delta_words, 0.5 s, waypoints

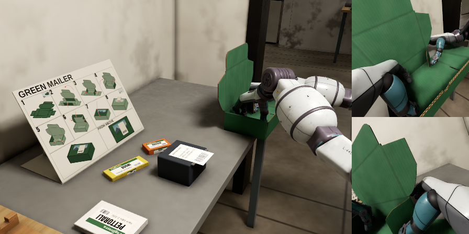R 297 565 1375, -54 44 -72, -84 -20 50, 98, tips 22 -1 154, 30 118 155, 6 118 154. L 301 556 1179, 10 99 13, 65 4 -76, 64, tips 21 -16 153, 30 -100 155, 6 -100 154. Base. Camera 596, 0 42 91, 100 0 0

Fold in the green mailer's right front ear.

R left 1 down 9 near 1 tipaway 1 tipleft 1 close 3t482503497i500500500m500500500 L left 1 down 20 away 1 ccw 1 open 1t500500500i500500500m500499500 B501500500
